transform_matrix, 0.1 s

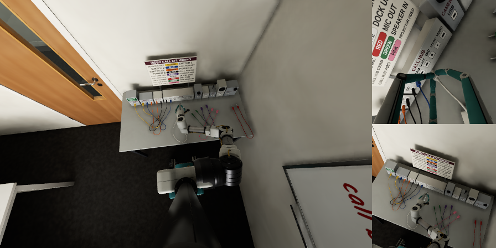R 673 -29 61, 85 -2 -53, -53 1 -85, 6, tips 0 -4 195, 12 3 198, -12 3 198. Base. Camera 32 -13 1202, 36 -4 -93, -13 -99 0
matrix: -0.020 -0.530 0.848 0.673 -1.000 0.007 -0.020 -0.029 0.005 -0.848 -0.530 0.061; gripper: 0.006; thumb: 0.000 -0.004 0.195; index: 0.012 0.003 0.198; middle: -0.012 0.003 0.198
base: 0.000 0.000 0.000

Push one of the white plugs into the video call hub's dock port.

matrix: -0.003 -0.532 0.847 0.699 -1.000 -0.001 -0.004 -0.028 0.003 -0.847 -0.532 0.048; gripper: 0.015; thumb: 0.000 0.006 0.192; index: -0.018 -0.006 0.185; middle: 0.018 -0.007 0.185
